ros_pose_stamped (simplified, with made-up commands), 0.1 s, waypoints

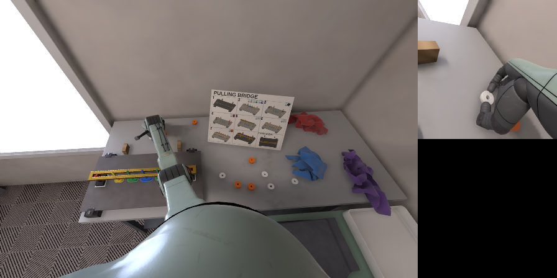R 672 458 3, 0 0 -100, 72 69 0, 13, tips 23 33 128, 24 78 130, 8 52 80, -13 50 71. Base. Head 10 53. Camera 104 13 827, 60 10 -80, 17 -98 0
pose: {position: {x: 0.6722, y: 0.4581, z: 0.0032}, orientation: {x: 0.393, y: 0.919, z: 0.001, w: 0.001}}
gripper: {position: 0.0127}
thumb: {thumb_x: 0.0225, thumb_y: 0.0334, thumb_z: 0.1284}
index: {index_x: 0.0236, index_y: 0.0784, index_z: 0.1304}
middle: {middle_x: 0.0079, middle_y: 0.0521, middle_z: 0.0799}
ring: {ring_x: -0.0133, ring_y: 0.0496, ring_z: 0.0715}
base: {forward: 0.0000, left: 0.0000, turn_left: 0.000}
head: {pan: 0.174, tilt: 0.921}

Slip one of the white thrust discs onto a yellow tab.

pose: {position: {x: 0.6651, y: 0.4522, z: 0.0510}, orientation: {x: 0.390, y: 0.921, z: -0.001, w: -0.002}}
gripper: {position: 0.0088}
thumb: {thumb_x: 0.0223, thumb_y: 0.0356, thumb_z: 0.1274}
index: {index_x: 0.0242, index_y: 0.0747, index_z: 0.1292}
middle: {middle_x: 0.0079, middle_y: 0.0525, middle_z: 0.0790}
ring: {ring_x: -0.0133, ring_y: 0.0498, ring_z: 0.0705}
head: {pan: 0.172, tilt: 0.921}
